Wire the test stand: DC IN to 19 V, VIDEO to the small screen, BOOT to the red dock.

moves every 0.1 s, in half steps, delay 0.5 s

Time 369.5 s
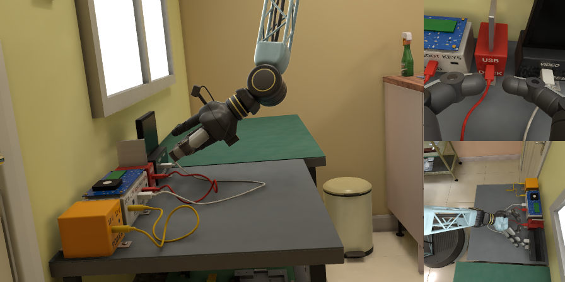C511 R472556516414551504506502600019t500478658i530625656m500519660r470623659e574416549

R503496503
hold
hold
hold
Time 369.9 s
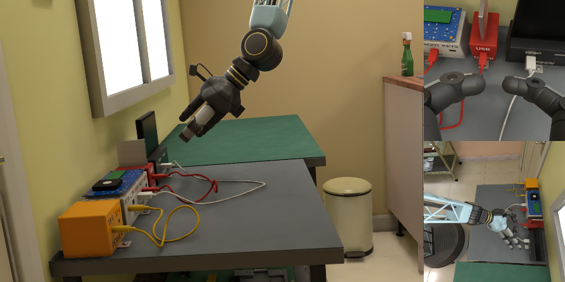C511 R479546520428569504508502600019t500478658i530625657m500519660r470623659e578398542

hold
hold
hold
hold
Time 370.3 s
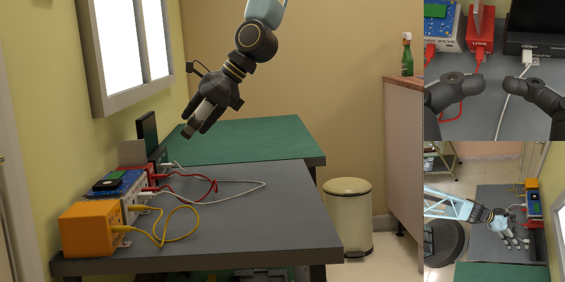C511 R480545521432573506509501600019t500478658i530625657m500519660r470623659e578394538

hold
hold
hold
hold
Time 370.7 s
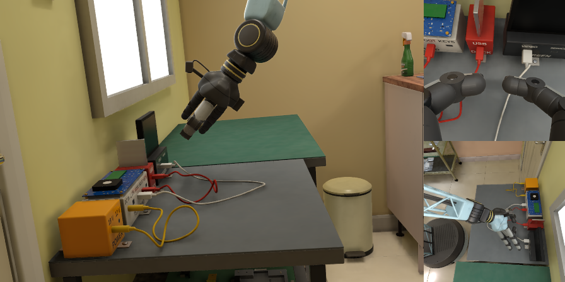C511 R480545521432573506509501600019t500478658i530625657m500519660r470623659e578394538

hold
hold
hold
hold
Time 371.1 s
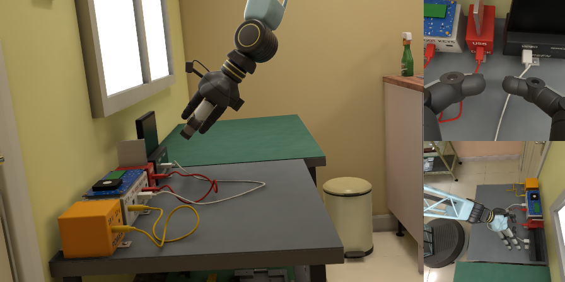C511 R480545521432573506509501600019t500478658i530625657m500519660r470623659e578394538

done
